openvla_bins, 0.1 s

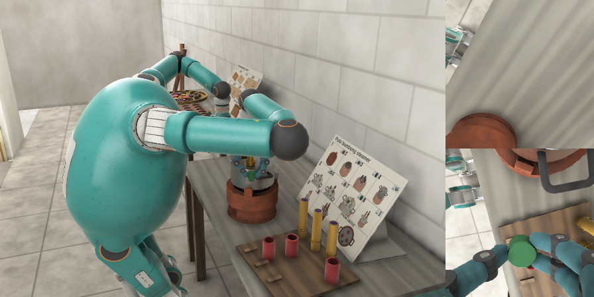R 90 77 1223, 3 93 37, 99 -9 14, 19, tips 0 -18 144, 12 18 146, -12 18 146. L 0 -15 1611, 1 92 39, 67 -30 68, 126, tips 0 95 132, 12 -93 134, -12 -93 134. Base. Camera 769, -2 -93 -37

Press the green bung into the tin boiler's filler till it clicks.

124 116 141 128 125 127 8 128 128 128 128 128 128 128 128 128 128 128 128 128 128 128 255 128 128 128 128 128 128 128 128 128 128 128 128
